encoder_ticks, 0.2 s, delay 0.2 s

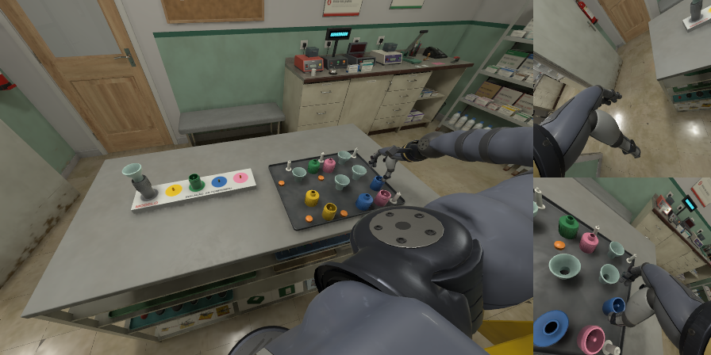R joints 57 122 -96 93 113 -19 -6, 234 -728 98, 1 0 -100, 84 -55 1, 64, tips 15 7 125, 23 86 125, 7 86 125, -10 41 66, -22 39 59. L joints -29 67 71 119 84 -97 7, 348 505 296, 0 0 -100, -100 0 0, 96, tips 15 12 123, 21 -106 124, 4 -106 125, -13 -107 122, -28 -104 102. Torso joints 737. Base. Head -41 45. Camera 111 -54 592, 54 -46 -70, -65 -76 0
2699,3433,955,3103,3338,1834,1974,64,15,7,125,23,86,125,7,86,125,-10,41,66,-22,39,59,1715,2808,2858,3397,2998,943,2122,96,15,12,123,21,-106,124,4,-106,125,-13,-107,122,-28,-104,102,737,0,0,2048,1586,2557

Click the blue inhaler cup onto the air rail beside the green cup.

2763,3428,906,3052,3371,1813,1905,64,15,8,125,23,86,125,7,86,125,-10,40,65,-21,39,58,1715,2808,2858,3398,2998,942,2122,96,15,12,123,21,-106,124,4,-106,125,-13,-107,122,-28,-104,102,737,0,0,2048,1586,2557
